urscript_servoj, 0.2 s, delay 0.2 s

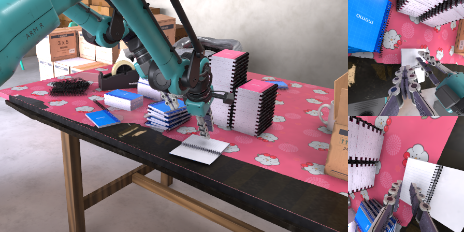R joints -6 65 134 2 60 -94, 811 -88 899, 50 9 -86, -85 -15 -50, 20. L joints -3 62 123 29 75 24, 775 17 967, 22 -48 -85, 35 -77 53, 0. Torso joints 252. Camera -60 -615 1344, 74 56 -37, 61 -79 4
servoj([-0.1047, 1.1264, 2.3415, 0.0382, 1.0414, -1.6479]) # right
rq_move(212) # right
servoj([-0.0558, 1.0778, 2.1497, 0.5044, 1.3173, 0.4170]) # left
rq_move(255) # left
set_torso([0.252])

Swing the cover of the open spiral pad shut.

servoj([-0.0903, 1.1425, 2.3958, 0.0993, 1.0473, -1.7689]) # right
servoj([-0.0694, 1.1209, 2.1602, 0.5011, 1.3107, 0.4290]) # left
